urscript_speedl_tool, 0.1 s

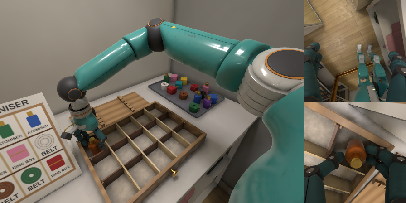R -231 426 334, -2 100 0, -94 -2 33, 41, tips 0 -29 145, 12 28 146, -12 29 147. L -142 265 -283, -1 100 0, -17 0 99, 126, tips 0 75 145, 12 -74 147, -12 -74 147. Base. Camera 1323, -1 58 81, 100 2 0

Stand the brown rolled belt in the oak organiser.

speedl(in_tool([0.000, 0.000, -0.039, 0.00, 0.00, 0.00]), a=5) # right
rq_move(170) # right
set_thumb([0.000, 0.000, 0.000]) # right
set_index([0.000, 0.000, 0.000]) # right
set_middle([0.000, 0.000, 0.000]) # right
speedl(in_tool([0.000, 0.000, 0.000, 0.00, 0.00, 0.00]), a=5) # left
rq_move(0) # left
set_thumb([0.000, 0.000, 0.000]) # left
set_index([0.000, 0.000, 0.000]) # left
set_middle([0.000, 0.000, 0.000]) # left
set_base([0.000, 0.000, 0.00])
